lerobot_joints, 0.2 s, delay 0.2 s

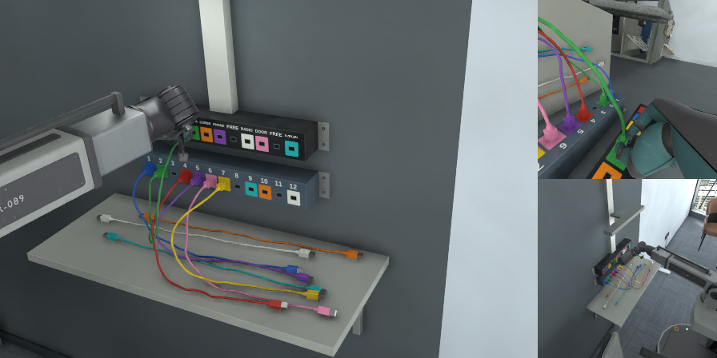R joints 9 92 103 53 -61 -145, 775 16 273, 85 2 -52, -11 98 -16, 0, tips 19 41 120, 15 64 122, 7 32 70, -8 29 64, -17 31 56. Torso joints 688. Base. Camera -254 -810 820, 76 45 -46, 49 -87 -5
{"j1.pos": 9.3, "j2.pos": 91.8, "j3.pos": 102.7, "j4.pos": 52.9, "j5.pos": -60.5, "j6.pos": -145.4, "grip.pos": 0, "thumb_x.pos": 19.5, "thumb_y.pos": 41.4, "thumb_z.pos": 119.6, "index_x.pos": 15.5, "index_y.pos": 63.5, "index_z.pos": 122.4, "middle_x.pos": 6.9, "middle_y.pos": 32.5, "middle_z.pos": 70.1, "ring_x.pos": -7.8, "ring_y.pos": 28.5, "ring_z.pos": 64.2, "little_x.pos": -16.7, "little_y.pos": 31.3, "little_z.pos": 56.0, "t1.pos": 688.2, "forward.pos": 0.0, "left.pos": 0.0, "turn_left.pos": 0.0}

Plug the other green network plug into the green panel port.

{"j1.pos": 9.1, "j2.pos": 91.7, "j3.pos": 112.4, "j4.pos": 52.8, "j5.pos": -60.4, "j6.pos": -145.3, "grip.pos": 0, "thumb_x.pos": 20.0, "thumb_y.pos": 64.8, "thumb_z.pos": 107.3, "index_x.pos": 21.3, "index_y.pos": 34.2, "index_z.pos": 111.5, "middle_x.pos": 6.9, "middle_y.pos": 32.4, "middle_z.pos": 69.8, "ring_x.pos": -8.1, "ring_y.pos": 28.6, "ring_z.pos": 63.4, "little_x.pos": -16.1, "little_y.pos": 31.5, "little_z.pos": 56.9, "t1.pos": 688.1, "forward.pos": -0.2, "left.pos": 0.0, "turn_left.pos": 0.0}
